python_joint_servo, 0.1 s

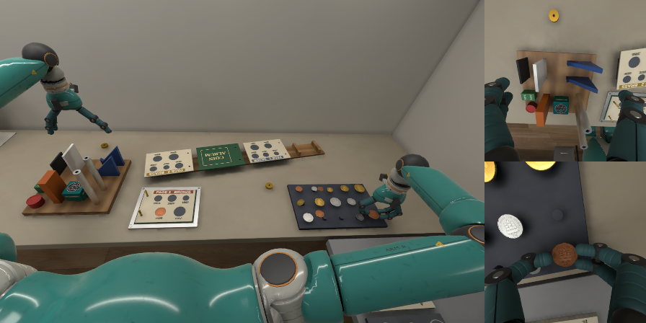R joints 99 120 -91 85 -69 74 -95, 368 -651 21, 0 -1 -100, -18 -98 1, 30, tips 0 -25 129, 12 21 130, -12 21 130. L joints 133 72 -87 63 -74 103 -69, 608 351 189, 0 0 -100, 0 -100 0, 126, tips 0 88 137, 12 -87 138, -12 -87 138. Torso joints 353. Base. Camera -30 -130 651, 72 -8 -68, -6 -100 6
right.servo_j([1.729, 2.101, -1.590, 1.487, -1.204, 1.297, -1.661])
right.gripper.move(0.030)
right.move_thumb(0.000, -0.025, 0.129)
right.move_index(0.012, 0.021, 0.130)
right.move_middle(-0.012, 0.021, 0.130)
left.servo_j([2.325, 1.260, -1.518, 1.102, -1.297, 1.796, -1.208])
left.gripper.move(0.126)
left.move_thumb(0.000, 0.088, 0.137)
left.move_index(0.012, -0.087, 0.138)
left.move_middle(-0.012, -0.087, 0.138)
torso.move(0.353)
base.move(0.000, 0.000, 0.000)

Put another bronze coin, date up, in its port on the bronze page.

right.servo_j([1.732, 2.106, -1.575, 1.486, -1.206, 1.315, -1.660])
right.gripper.move(0.015)
right.move_thumb(0.000, -0.020, 0.127)
right.move_index(0.012, 0.018, 0.129)
right.move_middle(-0.012, 0.017, 0.129)
left.move_index(0.012, -0.088, 0.138)
left.move_middle(-0.012, -0.087, 0.139)
